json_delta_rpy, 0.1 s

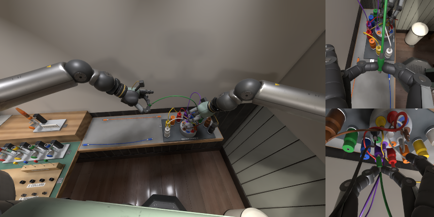R 583 -153 1017, 44 29 -85, -56 83 -1, 1, tips 0 -10 145, 23 57 147, 0 9 147, -23 41 147. L 528 106 1110, 19 -67 -71, -98 -19 -8, 4, tips 0 12 128, 23 -89 140, 0 -9 130, -23 -89 140. Base. Camera 136 7 1513, 69 6 -72, 8 -100 0

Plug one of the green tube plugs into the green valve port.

{"right": {"position": {"x": 2.5, "y": 0.4, "z": -8.8}, "grip": 0.00}, "left": {"position": {"x": -0.4, "y": -3.4, "z": -12.5}, "rotation": {"roll": -1.5, "pitch": -0.1, "yaw": 0.1}, "grip": 0.00}}
